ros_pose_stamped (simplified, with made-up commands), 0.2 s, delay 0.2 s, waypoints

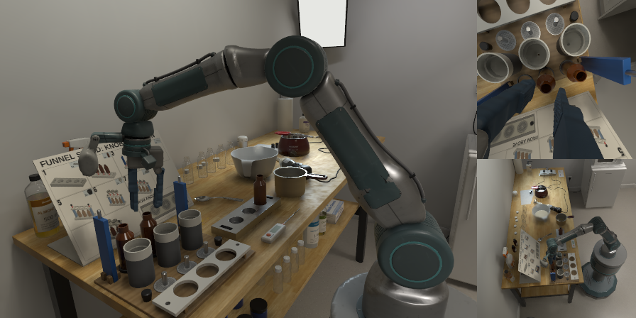R 632 146 153, 8 9 -99, 61 78 12, 38. Base. Camera 29 628 484, 50 -81 -29, -86 -52 -4
pose: {position: {x: 0.6322, y: 0.1464, z: 0.1530}, orientation: {x: 0.323, y: 0.944, z: 0.054, w: 0.023}}
gripper: {position: 0.0379}
base: {forward: 0.0000, left: 0.0000, turn_left: 0.000}

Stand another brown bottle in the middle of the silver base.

pose: {position: {x: 0.6291, y: 0.1448, z: 0.1292}, orientation: {x: 0.324, y: 0.944, z: 0.054, w: 0.023}}
gripper: {position: 0.0329}
base: {forward: 0.0002, left: 0.0009, turn_left: 0.000}
